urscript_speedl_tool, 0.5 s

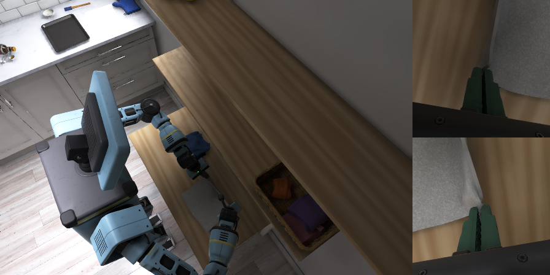R 106 1355 365, 13 89 43, 77 -36 53, 3. L -16 1358 545, 46 89 -5, -77 37 -53, 2. Base. Camera 2236, -1 87 50, 100 1 0

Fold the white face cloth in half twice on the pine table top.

speedl(in_tool([0.024, -0.079, -0.058, -0.18, 0.00, -0.06]), a=5) # right
rq_move(252) # right
speedl(in_tool([0.014, 0.078, -0.061, 0.19, 0.00, 0.06]), a=5) # left
rq_move(254) # left
set_base([0.000, 0.000, 0.000])
